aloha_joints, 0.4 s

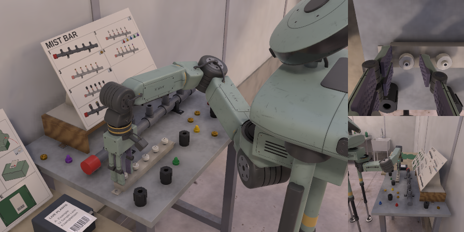R joints 42 104 -72 121 -68 97 -97, 581 145 49, 0 0 -100, 0 -100 0, 38. Torso joints 578. Base. Camera -32 819 798, 46 -71 -53, -84 -55 0
[0.728, 1.824, -1.260, 2.115, -1.190, 1.693, -1.692, 0.32, 0.578, 0.000, 0.000, 0.000]

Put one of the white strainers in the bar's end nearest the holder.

[0.728, 1.824, -1.260, 2.115, -1.190, 1.693, -1.691, 0.11, 0.578, 0.000, 0.000, 0.000]
